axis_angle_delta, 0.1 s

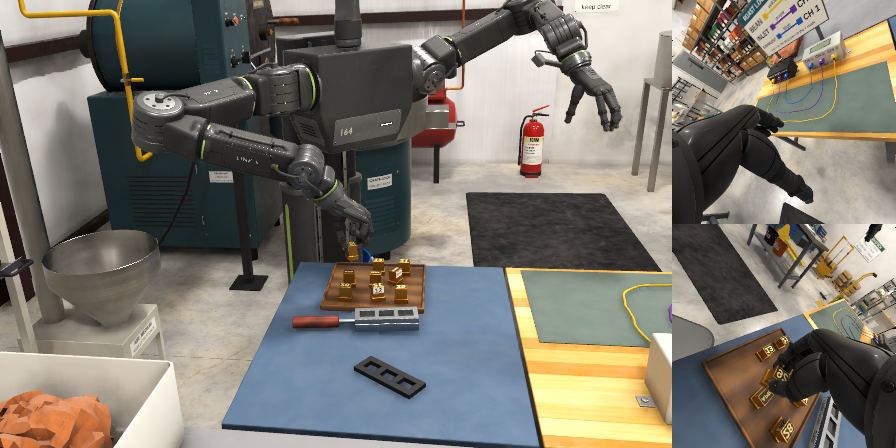R 344 -202 90, -4 -3 -100, 35 94 -4, 13, tips 13 25 104, 20 50 106, 5 51 105, -8 34 49, -18 34 44. L 502 306 289, 0 0 -100, -100 0 0, 81, tips 13 10 103, 18 -89 104, 3 -89 105, -11 -90 102, -24 -88 86. Base. Camera 1324 -850 598, -79 49 -37, 54 84 -4

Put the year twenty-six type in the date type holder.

right position: 3.8 -0.5 0.1; rotation: -0.03 0.11 -0.99 19.5; gripper: 0.0; thumb: 0.2 1.6 -0.5; index: -0.2 -0.9 -0.3; middle: 0.0 -0.6 -0.3; ring: 0.0 0.0 0.0; little: 0.0 0.0 0.0
left position: 0.0 0.0 0.0
base: 0.0 0.0 0.0
